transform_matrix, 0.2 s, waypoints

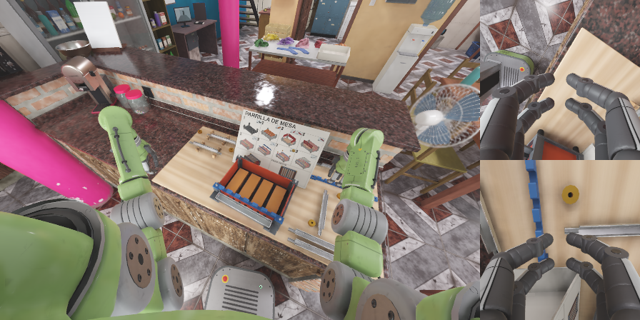R 584 -354 1026, -1 0 -100, -96 27 1, 15, tips 18 -15 147, 18 16 146, -18 16 146, -18 -16 147. L 444 463 1112, 0 0 -100, 97 24 0, 13, tips 19 15 146, 18 -15 146, -18 -15 147, -18 15 146. Base. Camera 109 13 1673, 62 11 -78, 17 -99 0
right matrix: -0.273 -0.962 -0.010 0.584 -0.962 0.273 0.003 -0.354 0.000 0.011 -1.000 1.026; gripper: 0.015; thumb: 0.018 -0.015 0.147; index: 0.018 0.016 0.146; middle: -0.018 0.016 0.146; ring: -0.018 -0.016 0.147
left matrix: -0.240 0.971 0.001 0.444 0.971 0.240 0.002 0.463 0.002 0.001 -1.000 1.112; gripper: 0.013; thumb: 0.019 0.015 0.146; index: 0.018 -0.015 0.146; middle: -0.018 -0.015 0.147; ring: -0.018 0.015 0.146
base: 0.000 0.000 0.000

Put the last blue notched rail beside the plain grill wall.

right matrix: -0.263 -0.965 -0.001 0.601 -0.965 0.263 -0.003 -0.395 0.003 0.000 -1.000 0.997; thumb: 0.018 -0.015 0.146; middle: -0.018 0.015 0.146; ring: -0.018 -0.015 0.146
left matrix: -0.240 0.971 0.002 0.443 0.971 0.240 0.003 0.462 0.002 0.002 -1.000 1.112; index: 0.018 -0.014 0.147; middle: -0.018 -0.014 0.147
